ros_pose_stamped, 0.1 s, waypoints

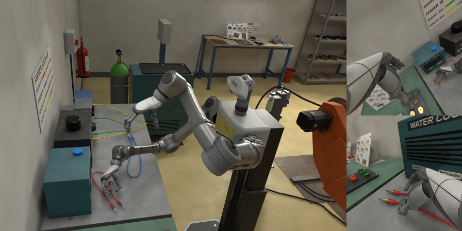R 697 1 905, -22 64 -73, 92 38 5, 14, tips 16 29 122, 18 72 124, 7 47 80, -11 44 71. L 579 143 1406, 0 0 -100, -100 0 0, 104, tips 9 10 133, 25 -112 135, 6 -113 135, -11 -113 131. Base. Camera 740 1125 2019, -25 -84 -48, -97 23 9
right_pose: {position: {x: 0.6968, y: 0.0009, z: 0.9053}, orientation: {x: -0.508, y: -0.779, z: -0.224, w: 0.290}}
right_gripper: {position: 0.0139}
right_thumb: {thumb_x: 0.0162, thumb_y: 0.0294, thumb_z: 0.1220}
right_index: {index_x: 0.0175, index_y: 0.0724, index_z: 0.1238}
right_middle: {middle_x: 0.0071, middle_y: 0.0466, middle_z: 0.0803}
right_ring: {ring_x: -0.0110, ring_y: 0.0435, ring_z: 0.0711}
left_pose: {position: {x: 0.5792, y: 0.1431, z: 1.4057}, orientation: {x: 0.707, y: -0.707, z: -0.001, w: 0.001}}
left_gripper: {position: 0.1037}
left_thumb: {thumb_x: 0.0088, thumb_y: 0.0100, thumb_z: 0.1331}
left_index: {index_x: 0.0249, index_y: -0.1125, index_z: 0.1348}
left_middle: {middle_x: 0.0065, middle_y: -0.1126, middle_z: 0.1353}
left_ring: {ring_x: -0.0113, ring_y: -0.1132, ring_z: 0.1313}
base: {forward: 0.0000, left: 0.0000, turn_left: 0.000}

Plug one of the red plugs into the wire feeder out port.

right_pose: {position: {x: 0.6767, y: 0.0116, z: 0.8708}, orientation: {x: -0.508, y: -0.779, z: -0.224, w: 0.291}}
right_gripper: {position: 0.0151}
right_thumb: {thumb_x: 0.0164, thumb_y: 0.0284, thumb_z: 0.1224}
right_index: {index_x: 0.0174, index_y: 0.0723, index_z: 0.1238}
right_middle: {middle_x: 0.0071, middle_y: 0.0466, middle_z: 0.0805}
right_ring: {ring_x: -0.0110, ring_y: 0.0435, ring_z: 0.0712}
left_pose: {position: {x: 0.5790, y: 0.1427, z: 1.4059}, orientation: {x: 0.707, y: -0.707, z: -0.001, w: 0.000}}
base: {forward: 0.0000, left: 0.0003, turn_left: 0.001}
